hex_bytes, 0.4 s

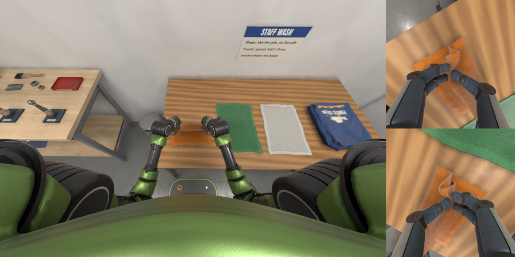R 86 756 380, 0 98 20, 54 17 -83, 0, tips 0 -7 142, 12 9 145, -12 8 145. L -111 757 379, 0 98 20, 57 -16 81, 1, tips 0 8 142, 12 -9 145, -12 -10 145. Base. Head 0 63. Camera 1663, 0 89 45, 100 0 0

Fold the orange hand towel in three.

7139638F080181F7E9FFF80080080080080080080080080070869C8E97FA7FB834FFF800800800800800800800800800800800800800800
